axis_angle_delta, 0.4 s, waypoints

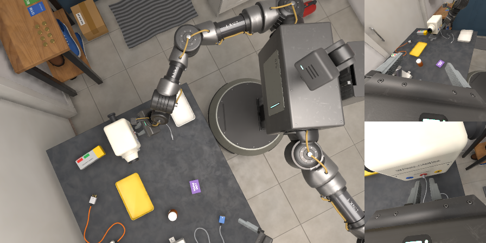R 669 112 99, 54 22 -81, 38 -93 0, 22. L 326 529 306, 77 -46 -43, -63 -65 -43, 110. Base. Camera 490 230 1322, -1 -12 -99, -100 7 0

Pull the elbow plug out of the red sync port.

right position: 1.2 0.4 -0.4; gripper: 1.9
left position: 0.0 0.0 0.0
